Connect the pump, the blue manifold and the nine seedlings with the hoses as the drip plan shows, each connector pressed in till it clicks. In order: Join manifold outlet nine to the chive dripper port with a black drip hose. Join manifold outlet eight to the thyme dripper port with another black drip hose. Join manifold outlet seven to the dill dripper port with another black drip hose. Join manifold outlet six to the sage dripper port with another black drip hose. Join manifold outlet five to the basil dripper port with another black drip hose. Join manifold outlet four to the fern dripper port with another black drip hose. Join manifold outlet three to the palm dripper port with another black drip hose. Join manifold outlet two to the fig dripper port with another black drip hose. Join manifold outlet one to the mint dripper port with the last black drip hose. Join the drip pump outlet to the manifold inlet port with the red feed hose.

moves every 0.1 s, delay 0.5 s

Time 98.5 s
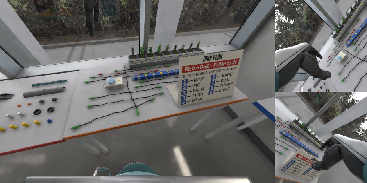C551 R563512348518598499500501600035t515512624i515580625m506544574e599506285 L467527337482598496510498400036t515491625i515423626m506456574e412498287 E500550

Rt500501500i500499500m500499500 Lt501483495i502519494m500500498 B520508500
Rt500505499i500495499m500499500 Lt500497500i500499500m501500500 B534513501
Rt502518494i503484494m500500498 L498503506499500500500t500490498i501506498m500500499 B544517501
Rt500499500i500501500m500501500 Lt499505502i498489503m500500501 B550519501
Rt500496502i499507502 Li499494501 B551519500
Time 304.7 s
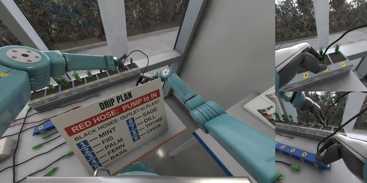C551 R501625364442577473455497589001t515536624i516558626m507545563e565585289 L475608396548581534552504415002t515466624i517443626m506454562e426542304 E500550

L503503503498500498500
L505505505497500496500
L504507504497500496500
Rt501513496i503486495 L502507502
Rt501516495i503484494 L501508501
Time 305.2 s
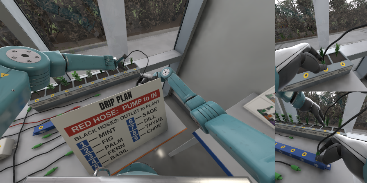C551 R501625364442576473455497589001t515536624i516559626m507545563e565585289 L475608396548581534552504415002t515466624i517443626m506454562e426542304 E500550

Rt501518493i503481492 L501508500
Rt501512496i501488496 L500506499
Rt501515495i502485495 L500505500
Rt502517494i503483494 L500505500
Rt502515495i503484494 L501506499t502485495
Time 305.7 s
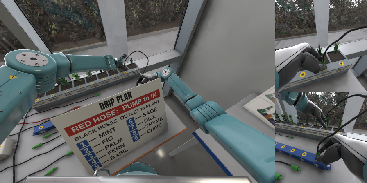C551 R501625364442577473455497589001t515536624i516559626m507545563e565585289 L477611397552580531552498415002t515466624i517443626m506454562e429545305 E500550

Rt501513496i502486495 L500505499t502483494i502515494
Rt501512496i502488496 Lt502480493i503518493
Lt502478492i503521492
Rt501515495i502485495 Lt502476491i503523490
Rt502518493i503483493 Lt503474489i502526487
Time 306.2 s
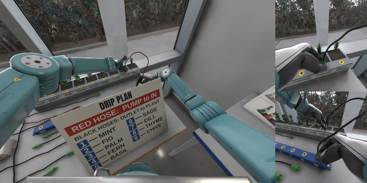C550 R501625364442577473455497589001t514536624i516558626m507545563e565585289 L477613397552579531552499415002t516466624i517443626m506454562e429547305 E500550

Rt502520493i503480492
R500504500t502522491i504478490 L500506500t503475489
R500509499t502520493i504481492 L500510499i504526488
R500511498t502522491i504478490 L500511499
R500509499t503525490i502477489
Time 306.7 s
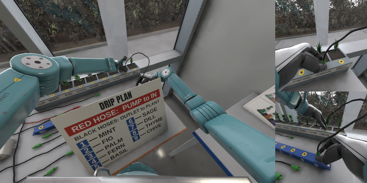C550 R501625364442576473455497589001t514536624i516558626m507545563e565585289 L477614397552579531552499415001t516464624i519443626m506454562e429547305 E500550

R499505500t503526489i501476488 L500506500
R499501501t503524490 L500502500t502477490i503526488e498503500
R499500502t501512496i501488496 L499501501t501489496i501513495e497503499
R499500501t501500500i502500500 L499501501t501500500i500499500
Rt501499500i502501500 Lt500501500
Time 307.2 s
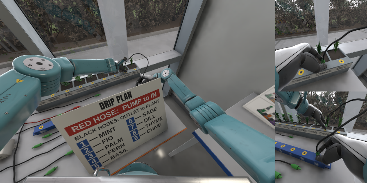C550 R501626364441576473455497589000t514536624i519558626m507545563e564585289 L477615398553579531553499415001t516464624i517442626m506454562e430548305 E500550

Rt501499500i501502500 L500501500t500501500i500498500
Rt500498500i501502500 Lt500501500i500498500
Rt500497500i500503500 Lt500502500i500497500
Rt500496500i499504500m500499505 Lt500505500i499495500m500500502
Ri497503500m500499506 Lm500503505
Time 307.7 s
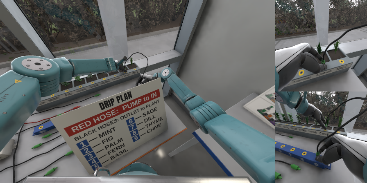C550 R501626364442577473454497589002t514535624i518559626m507545563e564585289 L477614397552580531552499415003t516466624i517441626m506454562e429549304 E500550

Rm500500506 Lt499502500i498498499m500503508
Rm500500506 Lm500501505
Ri499500500m500500502 Lm500500503
Rm500500502 Lm500500502
Rm499500502 Lm500500502
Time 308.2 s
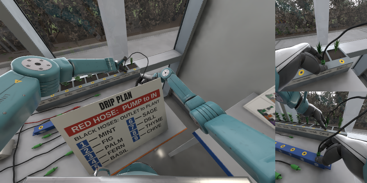C551 R501626364442577473455497589008t514530624i518563626m507544565e564585289 L477614397552580531552498415009t516470624i517437626m506455563e429549304 E500550

Lm500500502
Rm500500502 Lm500500502
R500498501 L500498500m500500502
R500492502m500500501 L498490500m500500502
R501488502 L497484500m500499502
R501491501 L498488500
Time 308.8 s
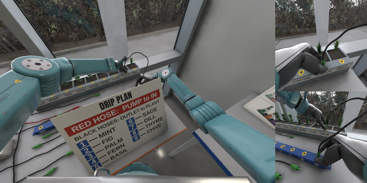C551 R501626364442577473455497589010t514529624i516564626m506544572e564585289 L477614397552580531552498415009t515471624i515435625m506457571e429549304 E500550

hold
hold
Rt501503500i500496500 Lt500498500i500503500
Rt500505500i500494500 Lt500496500i500504500
Ri500494500 Li500504500
Rt500505500i500495500 Lt500496500i500505500
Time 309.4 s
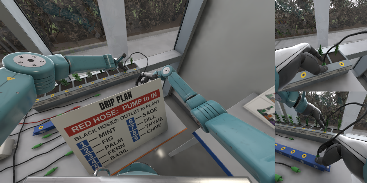C551 R501622365442577473455497589010t514529624i516564626m506544574e565584290 L476610397552580531553499415009t515471624i515435625m506457574e427546304 E500550

Rt500502500i500498500 Lt500497500i501505500
Rt501506498i501492497m500499499 Lt500497500
Rm500499498 Li500501500
Rt500502500i500498500m500500501 Lt501490497i502511496m500500499
Rt501507498i501493498m500500499 Lt502480492i504521491m500500497
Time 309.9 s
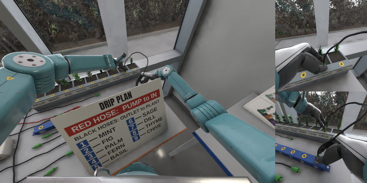C551 R501622365442577473455497589003t515533624i516559626m506544574e565584290 L476610397552580531552498415005t515468624i515439625m506457574e427546304 E500550

Rt501508498i502492498m500500498 Lt502483494i503517493
R500501500t501510497i502490496m500500497 Lt501488496i502512495m500500497
R499503499t501510497i502490496m500500497 L499502499m500500497
R499505499t501511497i502489496m500500497 L499505499t501489496i502511496m500500497
R499507498t501512496i502488496m500500497 L499508499m500500497
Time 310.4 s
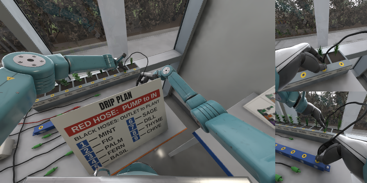C551 R501622365442577473455497589000t515536624i516555625m506543573e565584290 L476610397552580531552498415000t515464624i516444625m506457574e427546304 E500550

R500509499i501488495m500500497 L500510499t501487495i502513495m500500497
R501509500t500511497i501489496m500500497 Lt501485495i503516494m500500497
R501508500t499508498i500492497m500500497 Lt501483494i503518493m500500497
Rt499506498i501493498m500500497 Lt501481492i503520491m500500497
Rt498505498i500494498m500501498 Lt501479491i503521490
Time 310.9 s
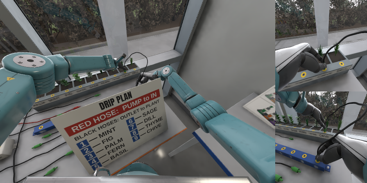C550 R501623365441576473455497589000t516537624i518554625m506544569e565584290 L476610397552579531552499415000t516462624i516445625m506456569e427546305 E500550

Rt498503499i500496499m500501500 Lt501481492i503519491m500499498
Rm500500502 Lt500482493i502518492
Ri500497499m500499504 Lt500484494i503517493
Rt498503499 Li503516493
Ri500498499m500500503 Lt500485495i503515494
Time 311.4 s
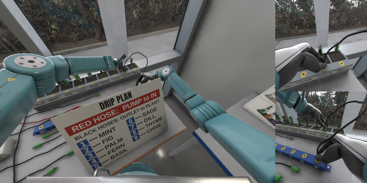C550 R501623365441576473455496589000t517537624i517554626m506544564e564584290 L476611397552579531552499415000t517462623i518446625m506456564e427547305 E500550

Rt498502500m500500502 Lt500486495i503514494
Rt498504499i500496499m500500502 Lt500487496i502513495
Rt498507498i501493498m500500499 Lt499488496
Li501512495
R501508499t498506499i501494498m500500497 L500509499t500488496
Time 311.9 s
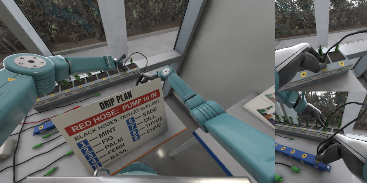C550 R501623365441576473455496589000t517536624i516554625m506543568e564585290 L476611397552579531552499415000t517462623i516446625m506455563e427547305 E500550

R501511498t498504499i501495499 L500512498t500489496i502511496
R502514498t498503499i500496499m500500499 L500515498
R502517498m500500501 L500518498t500488496i502512495
R502519498i500497499m500500502 L500520498
R502519497t498503499m500500503 L501518498t499491497i501509497m500500501
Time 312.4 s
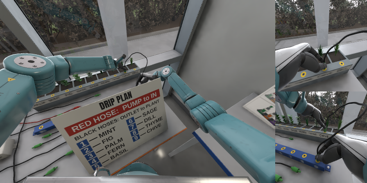C550 R501623365441576473455496589000t517537624i516554626m506544568e564585290 L476611397552579531552499415000t517463624i516446625m506455563e427547305 E500550

R502519497m500500503 L500519498t498495499i500505499m500500503
Rt497502500 L501520498m500501504
Ri500498499m500500502 Lm500501504
Lm500501503
L501520498497500501500m500500502
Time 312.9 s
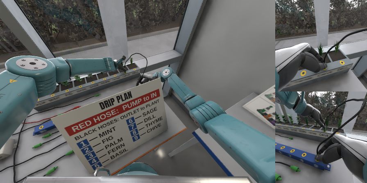C550 R501625365440576474455495589000t518536624i516554626m506544568e564585290 L476612397553579532552500415000t518463624i517446625m506455563e426549305 E500550

Rm500500501 Lt498494498
R501513498t497500500i500499500 L501514499t498496499i500503499m500500501
R499504500t496496500i499504500m500500502 L501504501t498501500i500497500m500500502
R499500501t497492500i499509500m500500502 L501500501t498507500i499491500m500499503e503493502
R499498500t497494500i499508500m500500502 L500499501t498506500m500499504
R502490501t497497500i499505500 L498491499t498505500i499492500m500500502
R506479502500500499500t499498500i499503500 L495480496500500501500t499503500m500500502
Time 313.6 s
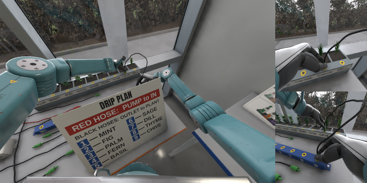C550 R501625366440576474455495589000t519537624i517555625m506544572e564585290 L476612398553578533553500415000t518463624i517446625m507456568e426549305 E500550

R509467504500500498500e515489505 L490470495499501502500
R509459503500501497500e517487507 L487466494498503502500m500500501
R509455503501501496500 L485467493498504502500m500501501
R508454502501501496500 L484471492498506502500
R507454500500502495500 L483478493498508503500
